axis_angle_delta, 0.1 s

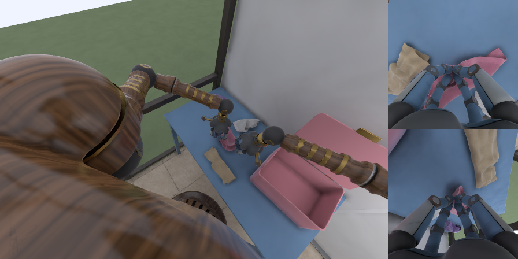R 541 17 915, 11 29 -95, 7 95 30, 4, tips 0 -10 180, 13 3 179, 2 13 180, -12 -1 182. L 574 182 860, 0 0 -100, 42 91 0, 12, tips 0 11 179, 13 -3 180, 0 -20 175, -15 -2 179. Base. Head 35 58. Camera 94 40 1685, 43 30 -85, 57 -82 0

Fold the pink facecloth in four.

right position: 0.0 0.2 0.4; rotation: -0.42 0.11 0.90 0.8; gripper: 0.0; thumb: 0.0 1.1 -0.6; index: -1.3 -0.3 -0.7; middle: -0.1 -1.5 -0.8; ring: 1.7 0.1 -1.0
left position: 0.1 0.3 0.5; rotation: 0.00 0.03 -1.00 1.0; gripper: 0.1; thumb: 0.0 -0.8 -0.4; index: -1.4 0.4 -0.8; middle: 0.0 0.3 -0.1; ring: 1.2 0.2 -0.6
base: 0.0 0.0 0.0
head: -0.1 0.0
